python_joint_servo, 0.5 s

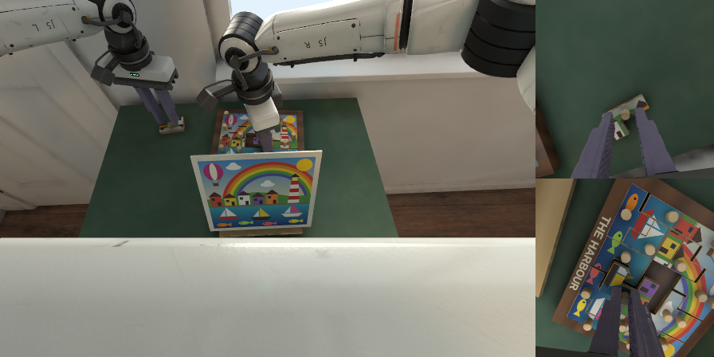R joints 93 1 -112 75 -85 76 -35, 478 4 53, 3 -11 -99, 95 30 0, 10. L joints 88 35 -106 69 -85 74 -155, 566 260 46, 0 0 -100, 15 99 0, 27. Torso joints 337. Base. Head 0 62. Camera 134 0 527, 47 0 -88, 0 -100 0
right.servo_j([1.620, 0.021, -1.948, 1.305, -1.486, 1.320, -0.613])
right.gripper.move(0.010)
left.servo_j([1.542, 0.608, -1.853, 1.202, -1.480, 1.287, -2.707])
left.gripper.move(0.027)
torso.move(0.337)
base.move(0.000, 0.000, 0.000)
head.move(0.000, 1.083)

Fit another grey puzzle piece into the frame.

right.servo_j([1.614, 0.020, -1.952, 1.303, -1.491, 1.315, -0.612])
right.gripper.move(0.000)
head.move(-0.002, 1.081)
